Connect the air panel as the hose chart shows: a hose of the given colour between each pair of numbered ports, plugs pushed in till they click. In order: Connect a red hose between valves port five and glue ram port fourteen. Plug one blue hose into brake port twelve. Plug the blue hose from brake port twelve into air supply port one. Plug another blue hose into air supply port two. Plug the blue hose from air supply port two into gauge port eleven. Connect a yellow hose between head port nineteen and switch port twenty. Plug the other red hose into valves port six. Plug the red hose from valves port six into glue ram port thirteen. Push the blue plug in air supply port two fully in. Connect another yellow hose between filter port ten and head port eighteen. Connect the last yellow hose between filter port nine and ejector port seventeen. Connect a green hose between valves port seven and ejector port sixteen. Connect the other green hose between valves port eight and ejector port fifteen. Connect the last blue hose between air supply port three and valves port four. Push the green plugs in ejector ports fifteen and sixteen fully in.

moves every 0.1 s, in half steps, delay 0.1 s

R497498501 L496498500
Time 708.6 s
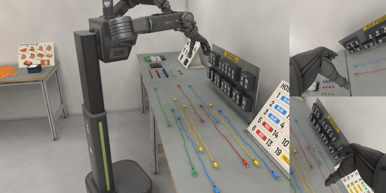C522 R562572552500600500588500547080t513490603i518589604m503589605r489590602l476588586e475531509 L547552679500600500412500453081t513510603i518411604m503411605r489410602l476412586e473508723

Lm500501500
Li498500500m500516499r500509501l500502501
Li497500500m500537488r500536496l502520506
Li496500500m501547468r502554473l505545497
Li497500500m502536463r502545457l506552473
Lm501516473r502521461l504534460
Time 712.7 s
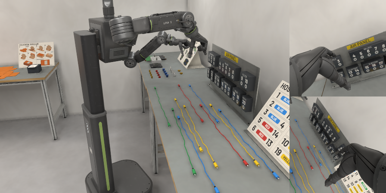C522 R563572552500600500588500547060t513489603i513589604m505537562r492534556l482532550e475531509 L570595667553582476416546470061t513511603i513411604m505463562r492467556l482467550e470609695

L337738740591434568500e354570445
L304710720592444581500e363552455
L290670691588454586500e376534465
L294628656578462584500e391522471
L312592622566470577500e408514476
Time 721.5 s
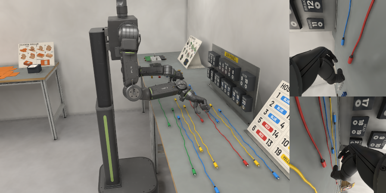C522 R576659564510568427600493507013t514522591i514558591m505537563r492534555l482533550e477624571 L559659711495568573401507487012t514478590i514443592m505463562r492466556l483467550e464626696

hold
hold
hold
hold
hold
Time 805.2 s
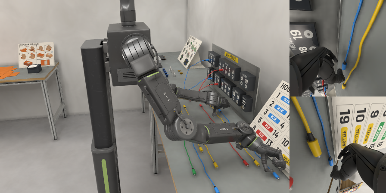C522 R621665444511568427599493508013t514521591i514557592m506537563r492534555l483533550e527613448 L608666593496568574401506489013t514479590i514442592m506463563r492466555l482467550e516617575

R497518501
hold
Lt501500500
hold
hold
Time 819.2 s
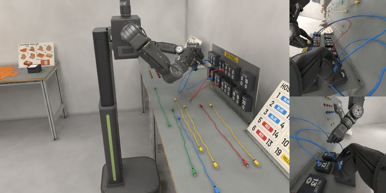C522 R596616671562577511490494599003t514527590i515547592m506538552r492536547l482535543e534604583 L590636703563578501490506599003t512473590i515453592m506462553r492464547l482465543e496591751

R522502557t500508497i502492495 L432470546500468500500t501490496i502510494
R524506557t500509496i502491494 L446486547499458502500t502489495
R529508555t501510496i502490494 L455496546499452502500
R532508548t502511495i502489493 L460498544500452500500
R531506536 L468498537499458497500t503490496
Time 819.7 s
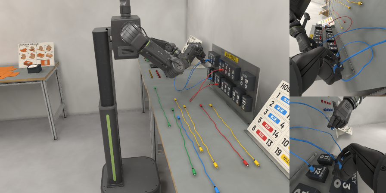C522 R602618682562578511490494599003t513527590i515547592m506538552r492536547l482535543e537600593 L577632714560578516467506594002t510473589i516454591m506462553r492464547l482465543e481581761

R526502521 L476498527499468497500
R519502512 L484498517501478498500
R513500505 L489498511500486500500
Rt501508497i502491495 Lt503494498i501507496
Rt501505498i502494496 Lt503496499i500504497
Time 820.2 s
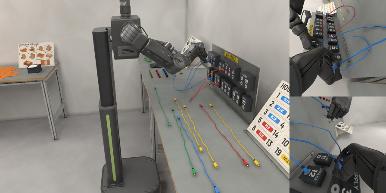C522 R606619687562577511490494599003t513527590i515547592m506538552r492536547l482535543e539596600 L573632719557578527450507586002t510473589i516454591m506462553r492464547l482465543e474582761

Ri501494496
hold
Li501506497
hold
hold
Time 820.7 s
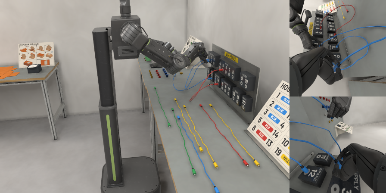C522 R607619687562577511490494599003t514527590i515547592m506538552r492536547l482535543e540596600 L573632719556578527449507586003t511473590i515453591m506462553r492464547l482465543e473582761

R503502499500504506500
R511506500499508513500e517474511
R514506502499508513500e521466511
R514502502e521466506
R511500500i501494497e516474502
R510498497e514478502
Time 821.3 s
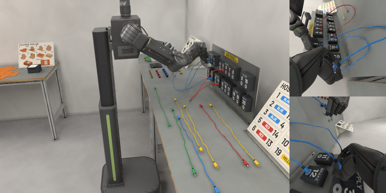C522 R609620687558581508494494600003t514527590i515547592m506538552r492536547l482535543e542592601 L573632719556578527449507586003t511473590i515453592m506462553r492464547l482465543e473582761

hold
hold
hold
Rt501507497i502492495
Rt501508497i502491495
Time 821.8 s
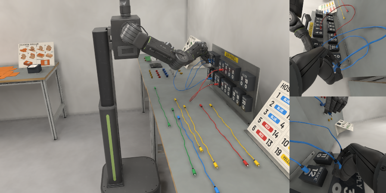C522 R610620688558581508495494600003t514527590i515547592m506538552r492536547l482535543e544590601 L573632719556578527449507586003t511473590i515453592m506462553r492464547l482465543e473582761

Rt501509496i502490494
Rt500506498i500494496
Rt500509497i500492495m500500501
Rt501511495i501490493
Rt502513494i503487491
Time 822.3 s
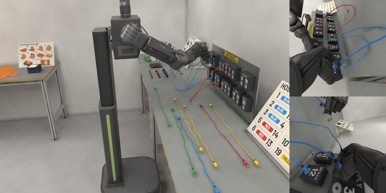C522 R610620687558581508495494600003t513527590i515548592m506538553r492536547l482535543e544590601 L573632719556578527449507586003t511473590i515453592m506462553r492464547l482465543e473582761

Ri503486491
Rt501510496i501489494m500500499
Rt502512494i502488492
R499496497i502487491
R499490497t501510495i501489493
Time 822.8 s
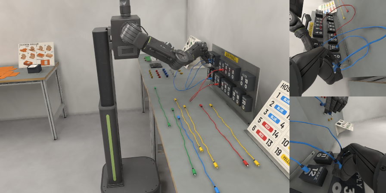C522 R610620687558581508495494600003t514527590i516547592m506538553r492536547l482535543e544590601 L573632719556578527449507586003t511473590i515453592m506462553r492464547l482465543e473582761

R502484496t502512495i502488492
R503486497t502515493i502486490
R506490496t502517491i502484488e511484500
R508494497t503519489i504482486e513478499
R510494496t503520488i504481485e513478499
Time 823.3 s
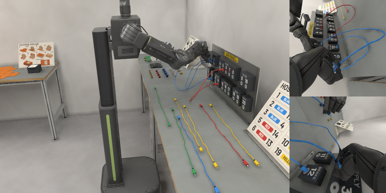C522 R610618688558581508494494600003t514527590i516547592m506538552r492536547l482535543e544589601 L573632719556578527449507586003t511473590i515453592m506462553r492464547l482465543e473582761

R513496495t503521487i504480484
R514496493
R516496493
R516498493 L501500498
R517498494
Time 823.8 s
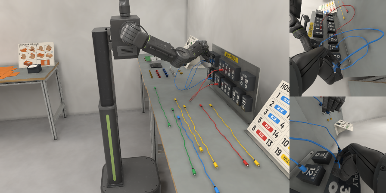C522 R611618688558581508494494600003t515527591i516548592m506538552r492536547l482535543e546586601 L573632720556578527449507586003t511473590i515453592m506462553r492464547l482465543e474582761

R517500494e509484506
hold
R511500494
R503500493
R498500495e505494493
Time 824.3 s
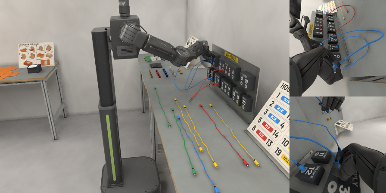C522 R612618688558581509494494600003t516527590i516548592m506538552r492536547l482535543e547585601 L572632720557578527449507586003t511473590i515453592m506462553r492464547l482465543e474582761

R496500494
hold
hold
hold
hold
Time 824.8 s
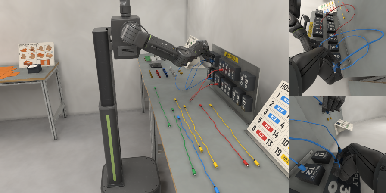C522 R612618688558581509494494600003t515527591i516548593m506538552r492536547l482535543e547584600 L573632720556578527449507586003t511473590i515453592m506462553r492464547l482465543e474582761

L488514493503490499500
L477530488503480497500
L464550483507466494500e444598441
L454564481507458492500e428622412
L447572481510450491500t502493497i502507496e417630386
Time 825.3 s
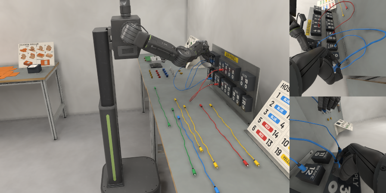C522 R612618688558581508494494600003t515527591i516548593m506538552r492536547l482535543e547584599 L571636718555577533443506582003t511473590i515453592m506462553r492464547l482465543e470588758

L445576482510448491500t502492497i502508496e414624366
L445576482512446492500t502491496i502509495e417612349
L445578482512448492500t502490495
L449578481511450494500t502489495
L455578484509458493500t503490495i495505497
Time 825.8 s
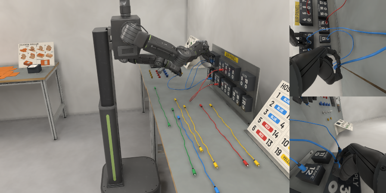C522 R612618688558581508494494600003t515527591i516548593m506538552r492536547l482535543e547584600 L561651716544572554419506559001t511472590i522455591m506462553r492464547l482465543e454612733

L467576485506470496500t504489496i495506497
L480572490t505490496i497508495
Rt504521486 L490560492503494499500i501513492
L495544496t504492497i502512492
L497530497t503496499i500508495
